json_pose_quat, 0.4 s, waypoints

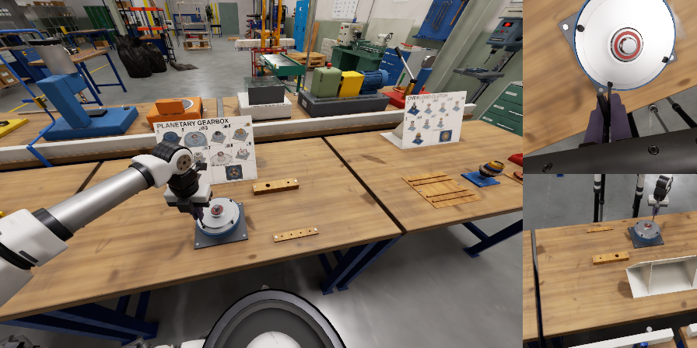R 527 255 146, 0 -1 -100, 13 -99 1, 5. Base. Camera 252 13 607, 72 12 -68, 16 -99 0
{"arm": {"position": [0.527, 0.255, 0.146], "rotation": [0.003, 0.998, 0.065, 0.002], "gripper": 0.005}, "base": [0.000, 0.000, 0.000]}

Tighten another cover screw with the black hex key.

{"arm": {"position": [0.527, 0.255, 0.144], "rotation": [0.003, 0.847, 0.532, 0.003], "gripper": 0.000}, "base": [0.001, 0.000, 0.000]}
